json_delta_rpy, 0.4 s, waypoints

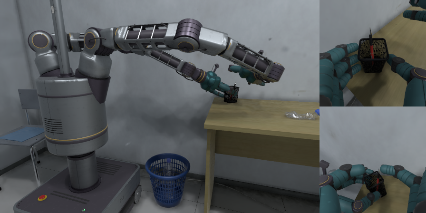R 492 -915 959, 92 37 -10, 33 -90 -28, 40, tips 0 -36 207, 37 160 210, 0 33 211, -37 161 209. L 518 -849 823, 56 -68 -47, -77 -63 0, 78, tips 0 55 232, 37 -53 235, 0 -52 235, -37 -50 235. Camera -897 -863 1106, 91 33 -27, 33 -94 -3

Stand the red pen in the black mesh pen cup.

{"right": {"position": {"x": -49.0, "y": -20.1, "z": 37.5}, "rotation": {"roll": -0.2, "pitch": -0.7, "yaw": 0.7}, "thumb": {"thumb_x": 0.0, "thumb_y": 0.1, "thumb_z": 0.1}, "index": {"index_x": 0.0, "index_y": 3.9, "index_z": -3.5}, "middle": {"middle_x": 0.0, "middle_y": -0.3, "middle_z": -0.1}, "ring": {"ring_x": 0.0, "ring_y": 3.6, "ring_z": -3.5}}, "left": {"position": {"x": -9.3, "y": 9.2, "z": 4.7}, "rotation": {"roll": 0.2, "pitch": 0.2, "yaw": 0.0}, "grip": 0.49, "thumb": {"thumb_x": 0.0, "thumb_y": 9.7, "thumb_z": 0.0}, "index": {"index_x": 0.0, "index_y": -9.6, "index_z": 0.0}, "middle": {"middle_x": 0.0, "middle_y": -11.0, "middle_z": 0.0}, "ring": {"ring_x": 0.0, "ring_y": -13.0, "ring_z": 0.0}}}
